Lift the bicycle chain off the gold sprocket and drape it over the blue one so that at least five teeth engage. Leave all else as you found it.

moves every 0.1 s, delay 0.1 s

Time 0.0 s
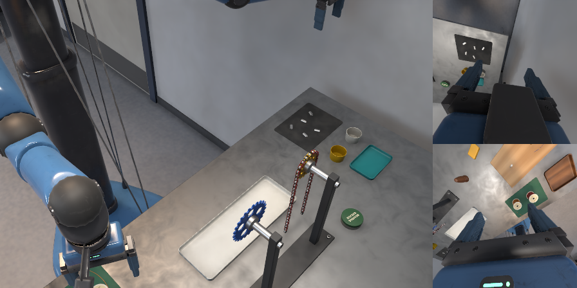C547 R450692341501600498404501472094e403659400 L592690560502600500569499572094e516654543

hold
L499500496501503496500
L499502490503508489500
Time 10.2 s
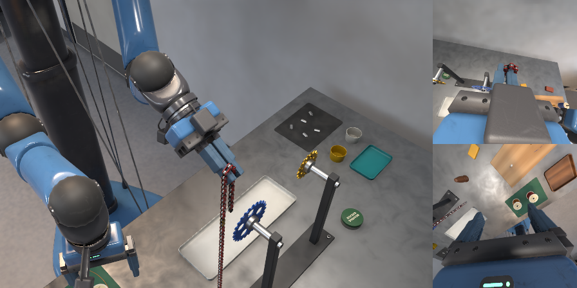C547 R450692341501600498404501472094e403659401 L509649364561550439429500429008e457668461

L504501504
L508502508
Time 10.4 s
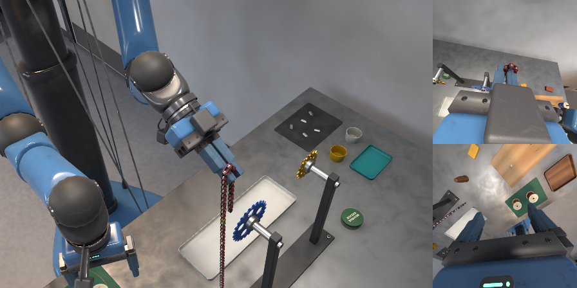C547 R450692341501600498404501472094e403659401 L509649364561550439429500429008e457668461

L510502510
L511500511
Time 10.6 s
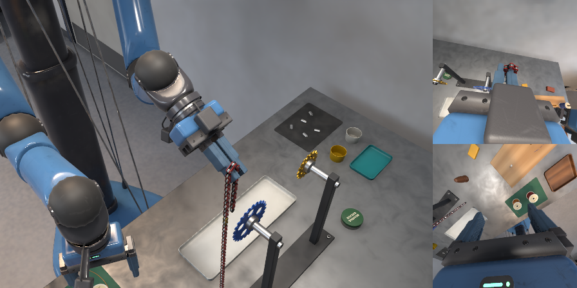C547 R450692341501600498404501472094e403659401 L511649366561550439429500429008e458669462

L512499512
L511499512
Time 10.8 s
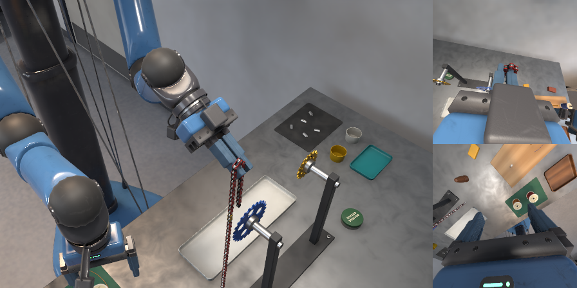C547 R450692341501600498404501472094e403659400 L514649368561550439429500429008e459670464

L510500512
L510500513
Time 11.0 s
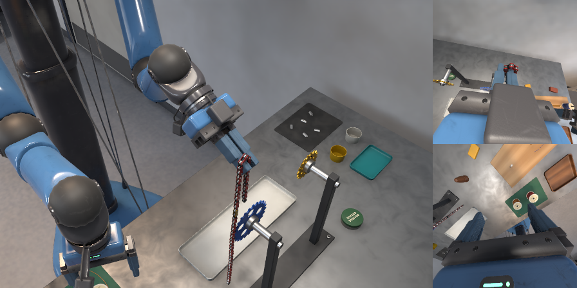C547 R450692341501600498404501472094e403659400 L516649371561550439429500429008e461671465

L511501514
L512501514
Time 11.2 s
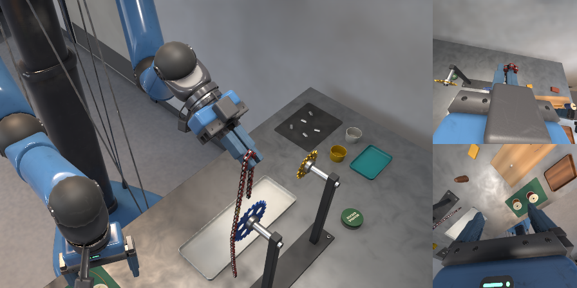C547 R450692340501600498404501472094e403659400 L519650374561550439429500429008e462672467

L513502516
L514503518
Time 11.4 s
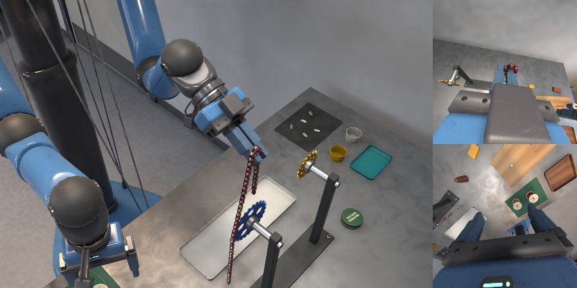C547 R450692341501600498404501472094e403659400 L522650377561550439429500429008e463673468

L517506520
L519508521
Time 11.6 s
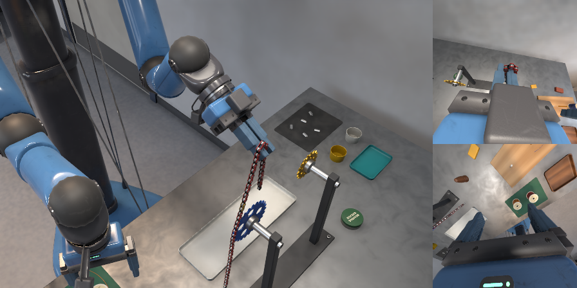C547 R450692341501600498404501472094e403659400 L525651381561550439429500429008e465674471

L521512523499500499500
L523515523
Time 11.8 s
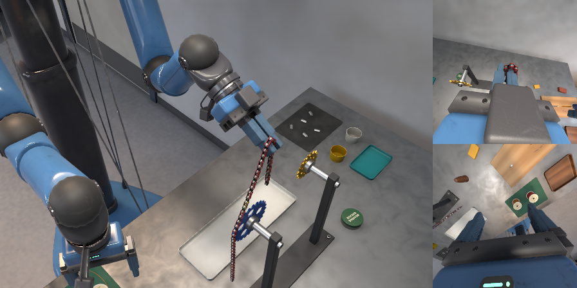C547 R450692341501600498404501472094e403659400 L530654386561550439429500429008e466676474

L521517522
L519518519
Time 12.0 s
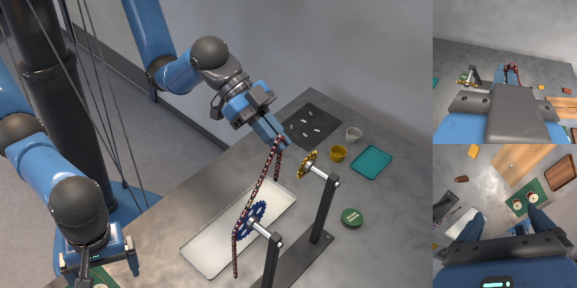C547 R450692341501600498404501472094e403659401 L535657390562549438429500429008e467679479

L516521517
L514522514
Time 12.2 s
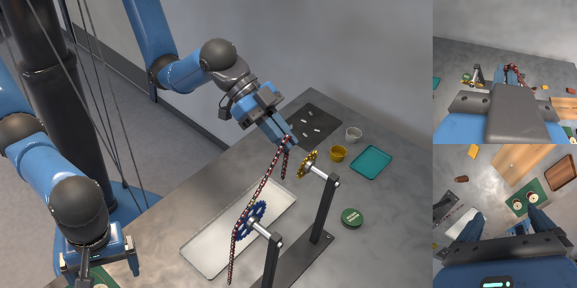C547 R450692341501600498404501472094e403659401 L539662394562549438429500429008e468681483

L511524511
L509527510
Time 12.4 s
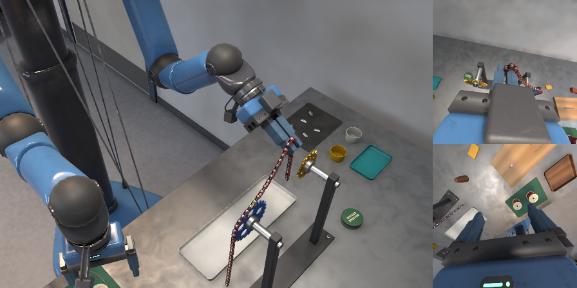C547 R450692341501600498404501472094e403659401 L542667397562549438429500429008e468683487

L505530506
L503532503
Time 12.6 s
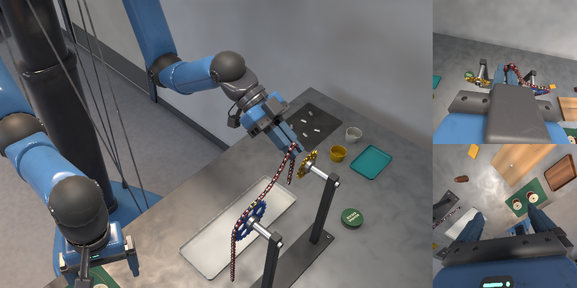C547 R450692341501600498404501472094e403659401 L544674399562549438429500429008e467685490

L500531500
L498528498
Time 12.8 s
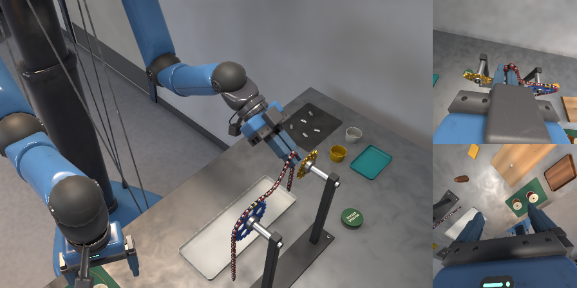C547 R450691341501600498404501472094e403659401 L544681400562549438429500429008e465687493

L497520497
L498511498
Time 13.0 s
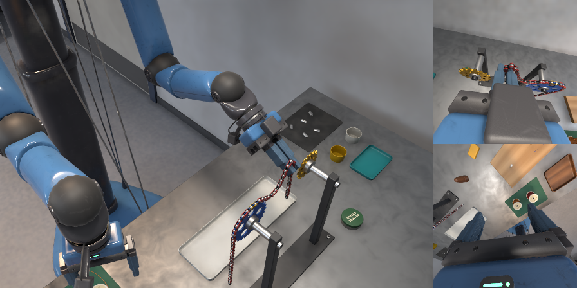C547 R450692341501600498404501472094e403659401 L544687399562549438429500429008e464688495

L499506500
hold
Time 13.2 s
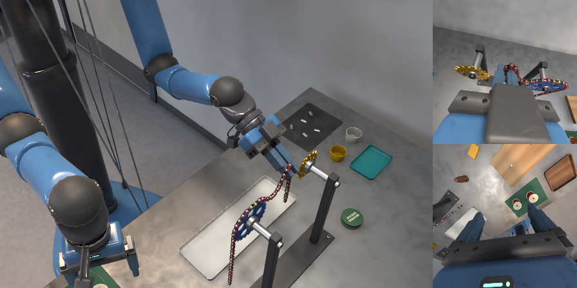C547 R450692341501600498404501472094e403659401 L543689399562549438429500429008e463688495

hold
hold
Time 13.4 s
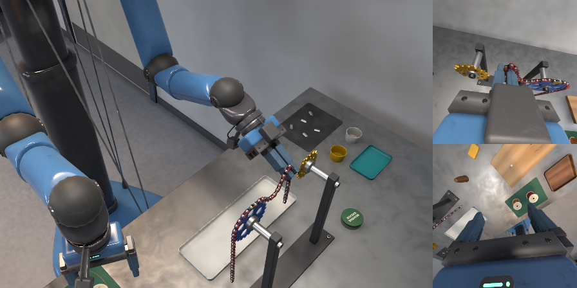C547 R450692341501600498404501472094e403659401 L543689399562549438429500429008e463688495

L500499500
hold
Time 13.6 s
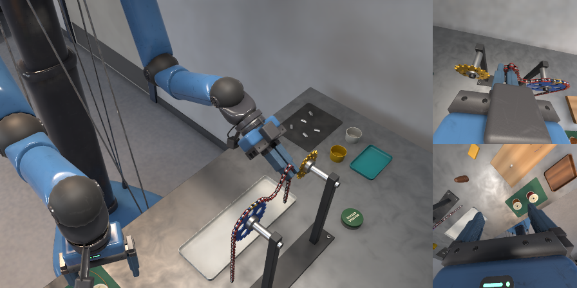C547 R450692341501600498404501472094e403659400 L543689399562549438429500429008e463688495

L500498500
hold
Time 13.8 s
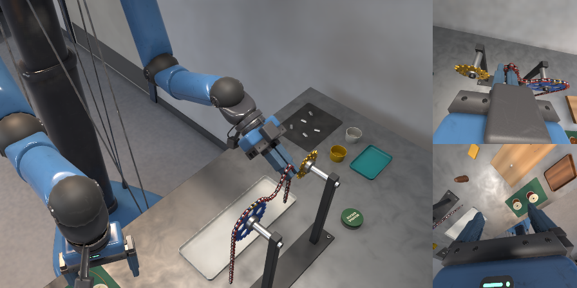C547 R450692341501600498404501472094e403659400 L543689399562549438429500429008e463688495

hold
hold
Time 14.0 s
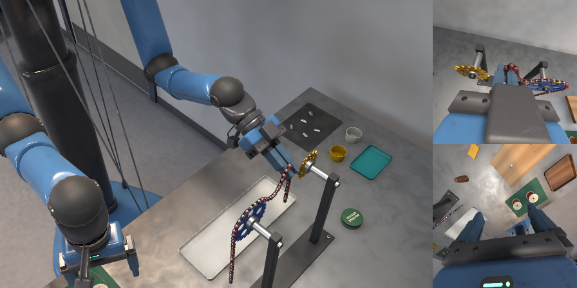C547 R450692341501600498404501472094e403659401 L543689399562549438429500429008e463688495

L498507499
L497515498
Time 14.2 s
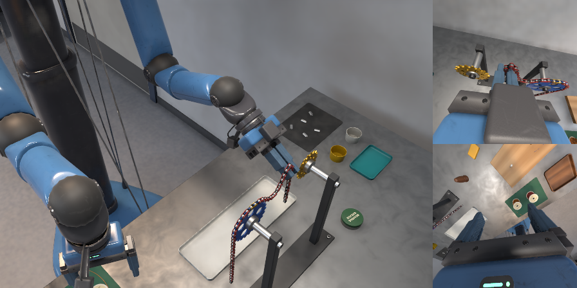C547 R450692341501600498404501472094e403659401 L543689399562549438429500429008e463688495

L495524497
L494531495
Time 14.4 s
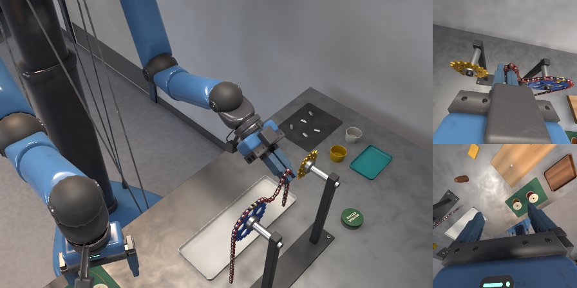C547 R450692341501600498404501472094e403659401 L542693398562549438429500429008e462689496

L492538493
L490541491
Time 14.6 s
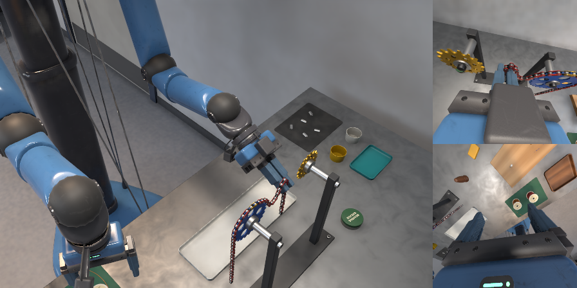C547 R450692341501600498404501472094e403659401 L541701397562549438429500429008e461689497

L488541489
L486539487
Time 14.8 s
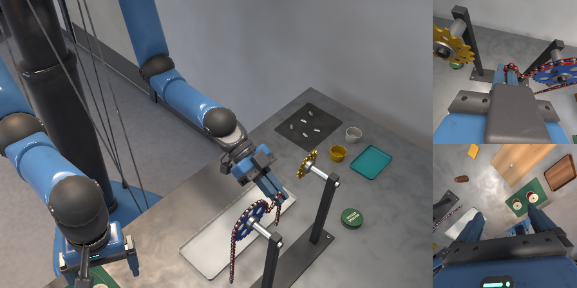C547 R450691341501600498404501472094e403659401 L539710394562549438429500429008e459690497

L486534486
L486527486
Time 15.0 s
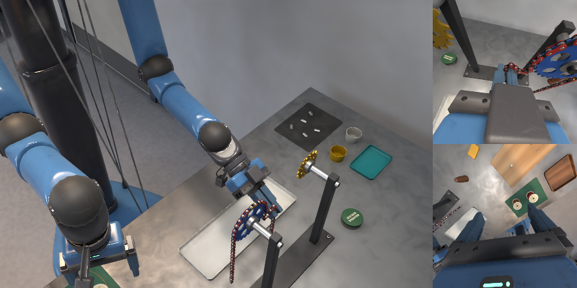C547 R450692341501600498404501472094e403659401 L536719391562549438429500429008e458690497

L488520488
L490514491
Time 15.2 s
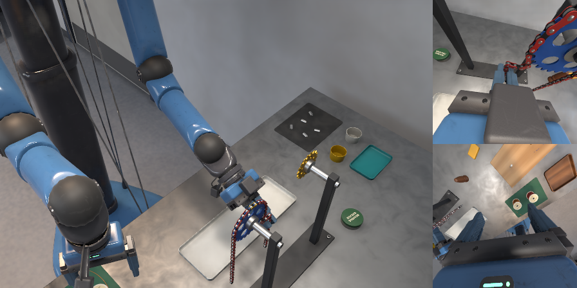C547 R450692341501600498404501472094e403659401 L533725388562549438429500429008e458689495

L493509494
L496505497500500500518
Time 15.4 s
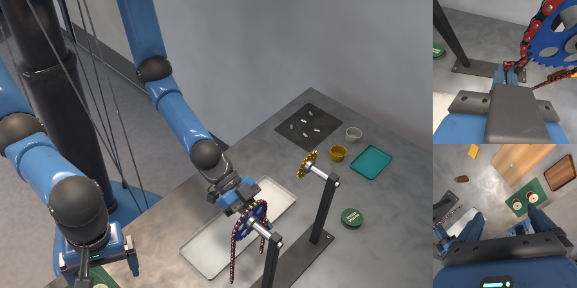C547 R450692341501600498404501472094e403659401 L531728387562549438429500429008e458689493

L499501499
hold
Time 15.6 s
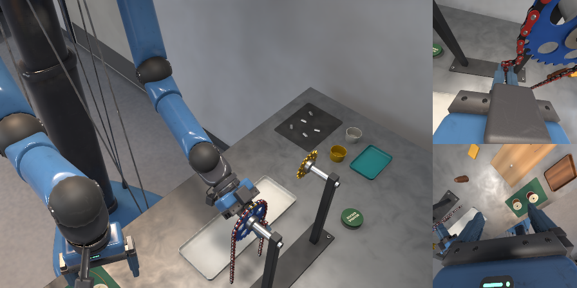C547 R450692341501600498404501472094e403659401 L530729386562549439430500429008e458688493

hold
hold
